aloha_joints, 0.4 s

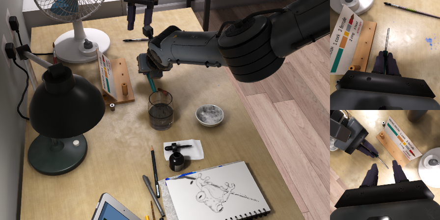R joints -1 93 -36 127 -33 -10 -112, 340 -352 169, 29 30 -91, 72 -69 0, 42. L joints 62 -9 -114 68 -23 -4 -123, 348 -270 63, -5 -65 -76, -97 20 -11, 12. Torso joints 657. Base. Camera 690 576 799, -30 -64 -71, -90 44 -1
[1.090, -0.159, -1.995, 1.182, -0.398, -0.065, -2.152, 0.13, -0.011, 1.631, -0.631, 2.212, -0.572, -0.174, -1.950, 0.45, 0.657, 0.000, 0.000, 0.000]

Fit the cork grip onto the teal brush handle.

[1.112, 0.154, -1.934, 1.634, -0.356, -0.144, -2.055, 0.00, -0.005, 1.493, -0.626, 2.179, -0.543, -0.268, -1.963, 0.45, 0.657, 0.000, 0.000, 0.000]
